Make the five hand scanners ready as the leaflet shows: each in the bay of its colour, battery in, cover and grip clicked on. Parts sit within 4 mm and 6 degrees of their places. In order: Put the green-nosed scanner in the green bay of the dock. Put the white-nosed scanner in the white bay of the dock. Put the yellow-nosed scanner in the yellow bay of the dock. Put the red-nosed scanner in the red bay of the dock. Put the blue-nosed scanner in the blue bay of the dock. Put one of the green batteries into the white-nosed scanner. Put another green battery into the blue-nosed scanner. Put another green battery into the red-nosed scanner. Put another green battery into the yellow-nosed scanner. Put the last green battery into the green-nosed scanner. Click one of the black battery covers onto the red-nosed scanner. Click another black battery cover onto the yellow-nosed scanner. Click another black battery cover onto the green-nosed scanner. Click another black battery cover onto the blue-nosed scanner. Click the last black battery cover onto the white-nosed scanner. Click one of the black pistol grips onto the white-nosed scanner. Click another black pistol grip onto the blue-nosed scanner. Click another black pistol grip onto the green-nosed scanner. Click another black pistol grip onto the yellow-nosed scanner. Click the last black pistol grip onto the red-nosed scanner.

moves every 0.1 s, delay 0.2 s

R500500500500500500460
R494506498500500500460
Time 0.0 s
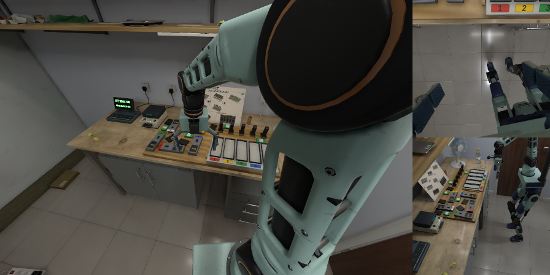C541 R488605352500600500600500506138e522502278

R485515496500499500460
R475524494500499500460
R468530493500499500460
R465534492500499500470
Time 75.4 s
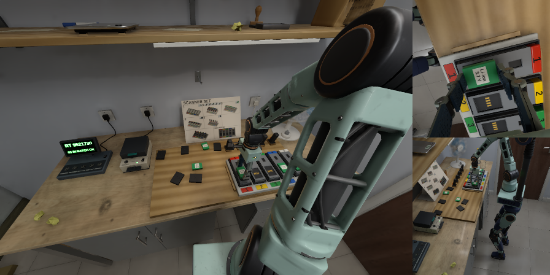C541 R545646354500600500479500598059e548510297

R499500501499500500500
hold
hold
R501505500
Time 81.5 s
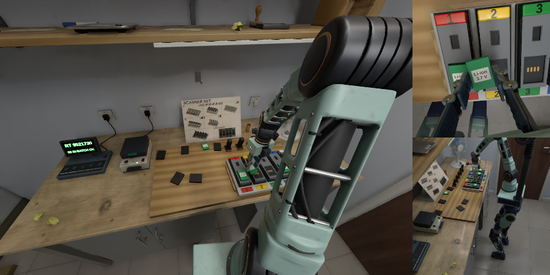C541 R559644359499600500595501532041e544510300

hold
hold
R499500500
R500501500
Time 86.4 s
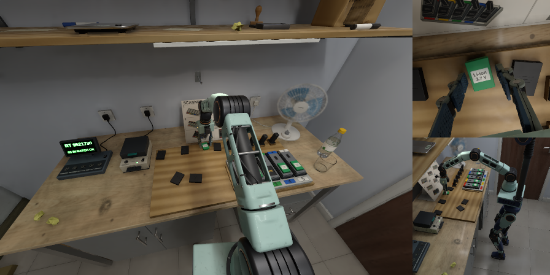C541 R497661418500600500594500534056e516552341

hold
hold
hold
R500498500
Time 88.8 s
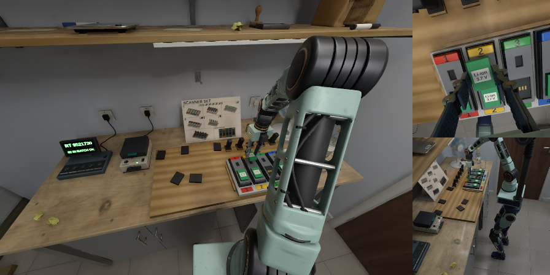C541 R563639376499600501597500524041e545515308

R537510477500502500500
R528508482
R515504490
hold
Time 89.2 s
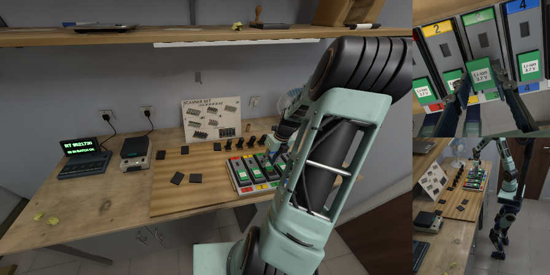C541 R581644364499600501598501522041e553515305

R499500500499500499500
hold
hold
R500506500
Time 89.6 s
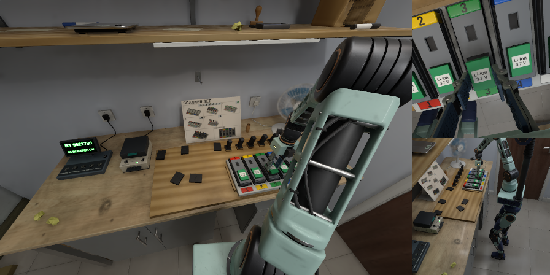C541 R585645362500600500598500521041e555515305

R500511501
R500511501
R500507500500501500500
R500505499
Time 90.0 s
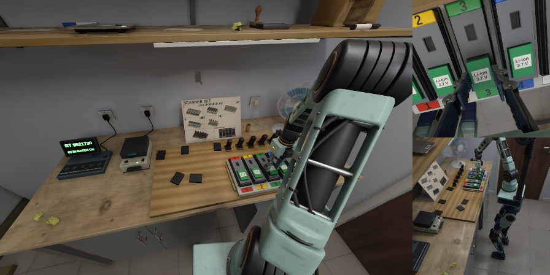C541 R585648362500600500598500521041e555516306

R500504500500500500510
hold
hold
hold
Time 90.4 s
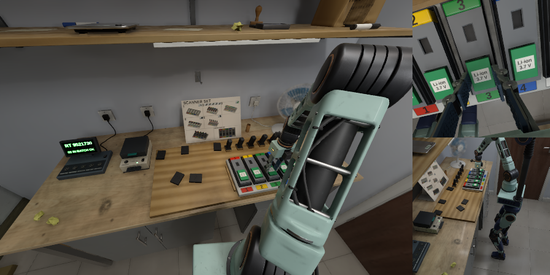C541 R585650362500600500598500520042e556518308

hold
hold
R500490500
R497482501500500500513
R482485507
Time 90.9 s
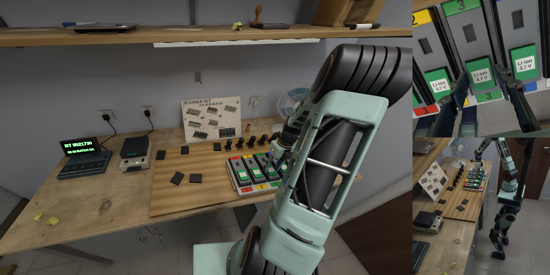C541 R585650362500600500598500521051e556518308

R466494513500501500500
R456498517
R452499518499501500500
R450501519
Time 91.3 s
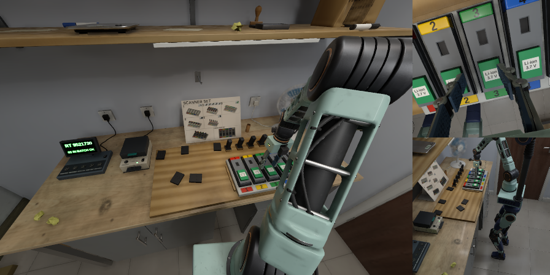C541 R578645365500600500598500520064e551515306

R451502520500501500500
R452502519
R450501519501501501500
R451502519500502501500
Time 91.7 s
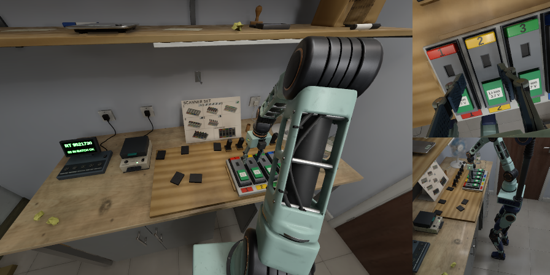C541 R557645373501600499598499518064e542516310

R451502519
R452502519500501500500
R452503518
R450505519501501500500
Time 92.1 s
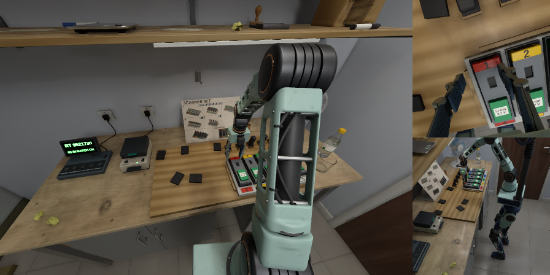C541 R535646381500600499599500516064e533518315

R451506519
R451507519500501501500
R452508519500501501500
R451509519501501501500
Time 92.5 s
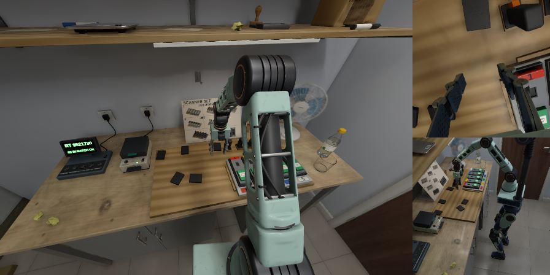C541 R513648389501600500599499515064e523524321

R452509519501501500500
R452508518
R452508519501501501500
R452508519501501501500
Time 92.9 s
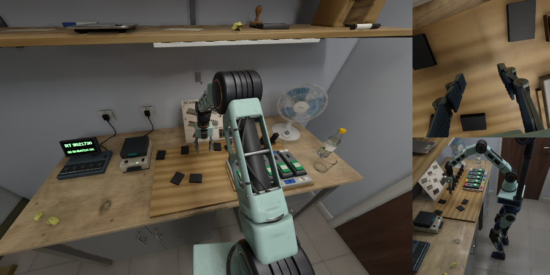C541 R492651398501600499599499513064e513533328

R453508519500501500500
R459509516500501500500
R470509512501501501500
R485505506
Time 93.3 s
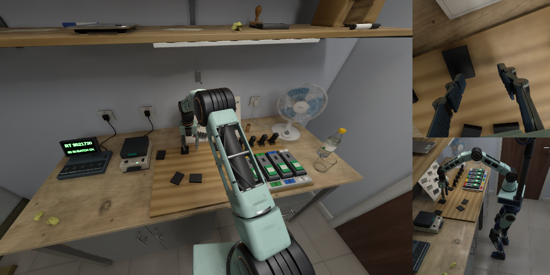C541 R471655406501600499599499512064e501546334

R495502502
hold
hold
R500507501
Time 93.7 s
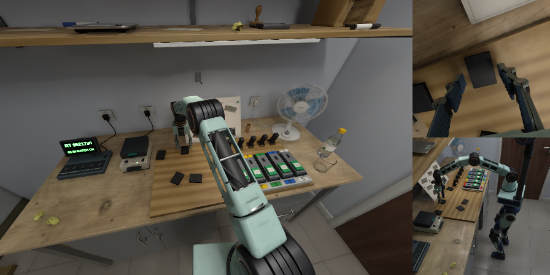C541 R463657409501600500599499511064e497553336

R500513501
R500512501
R501506500
R501503500
